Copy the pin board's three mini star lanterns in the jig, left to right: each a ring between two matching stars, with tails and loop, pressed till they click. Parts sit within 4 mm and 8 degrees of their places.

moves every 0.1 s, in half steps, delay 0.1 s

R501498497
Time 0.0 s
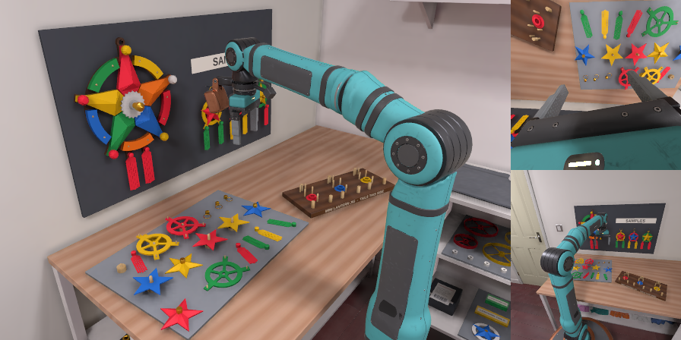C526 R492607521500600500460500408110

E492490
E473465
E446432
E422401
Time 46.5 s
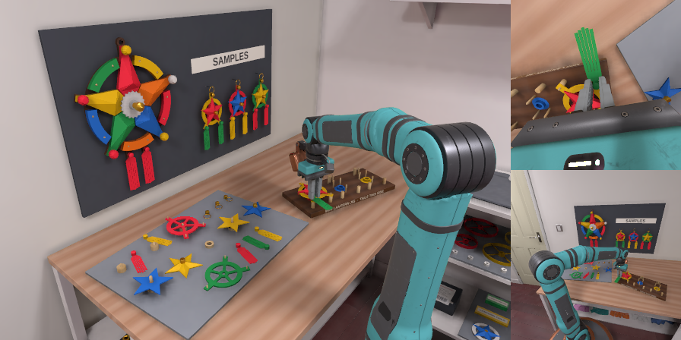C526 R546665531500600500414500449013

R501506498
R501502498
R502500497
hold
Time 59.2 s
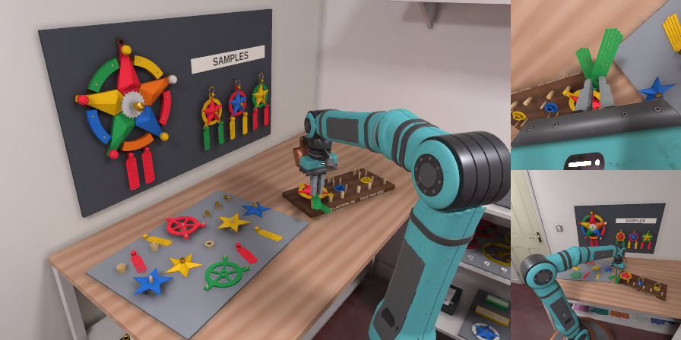C526 R548657525500600500413500451013

R528498524502456501500
R529498526500456500500
R528500526500456500500
R529502528500458500500
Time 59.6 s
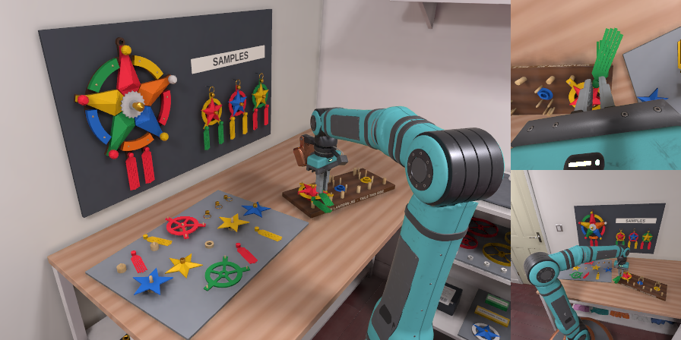C526 R553657530500600500430500429013

R535502533500460500500
R540504537500462500500
R539506538502472499500
R534512533502484499500
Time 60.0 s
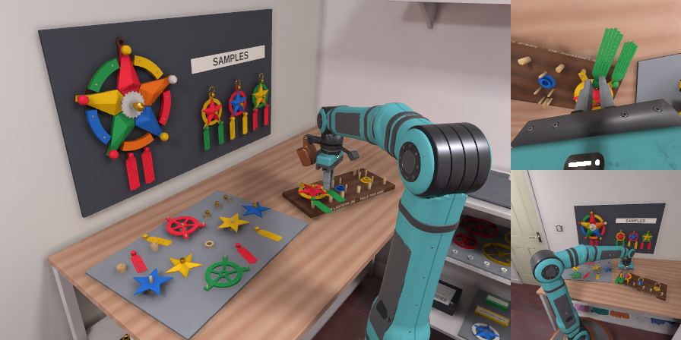C526 R559658537500600500448500414013

R525516522
R517520513500498500500
R507514505
R503506501
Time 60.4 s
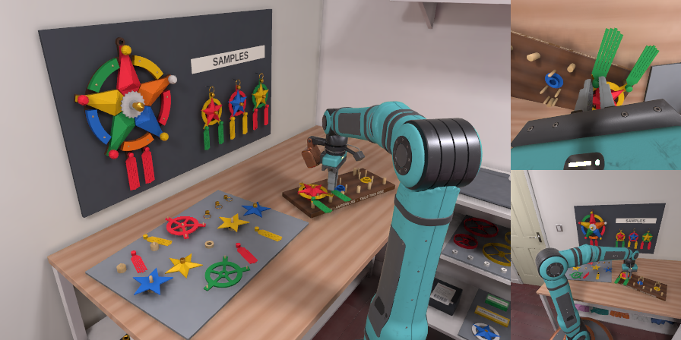C526 R563662541500600500451500413013

hold
R501498497
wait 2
R501502497
R501506497
R501508497500502500500
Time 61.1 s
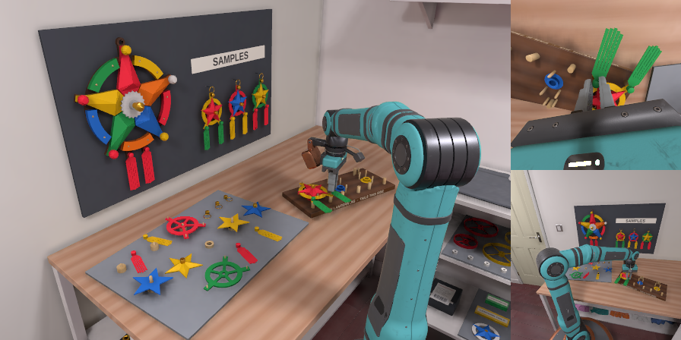C526 R563663541500600500451500413013

R501508497
R501508497
R502508499
R502506499
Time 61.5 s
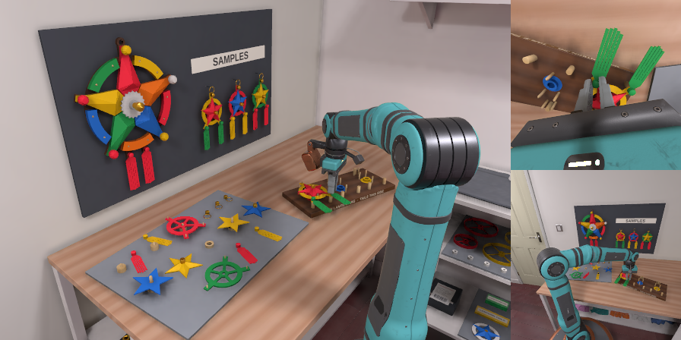C526 R563665541500600500450500413013

R501504497
hold
hold
hold
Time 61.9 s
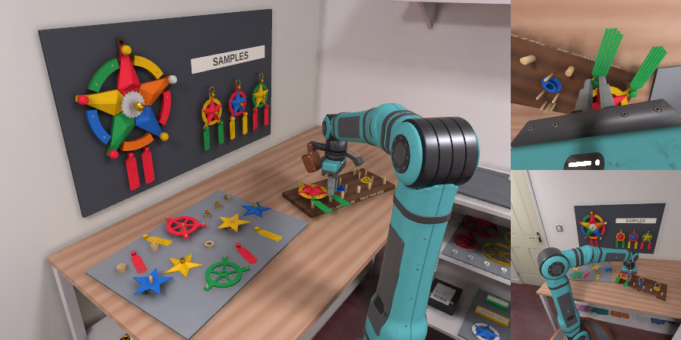C526 R563666541500600500450500413013

R502498499500500500510
R502498499500500500507
hold
hold
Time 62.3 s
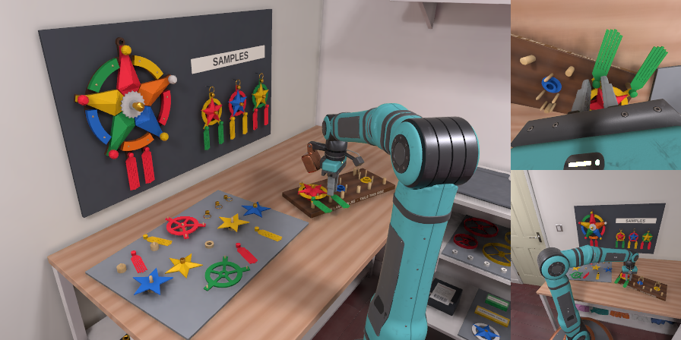C526 R563666541500600500450500413020

R501496497
R501486497
R501476497
R499478498
R497490499
R497498499
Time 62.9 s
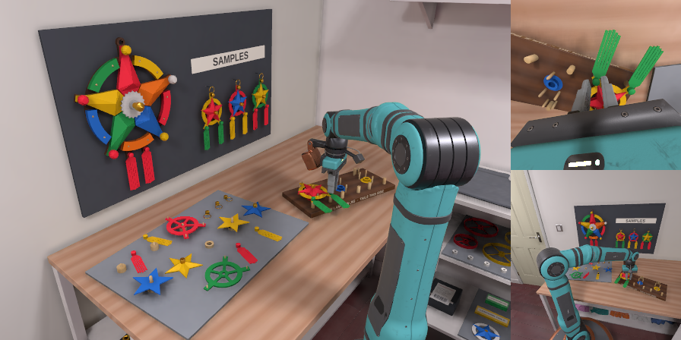C526 R563663541500600500450500413020

hold
hold
R501498497500500500480
hold
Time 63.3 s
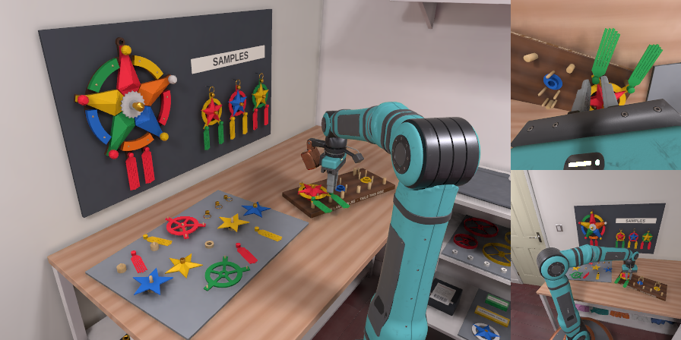C526 R562663541500600500450500413019

hold
hold
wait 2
R502510499
R502522499
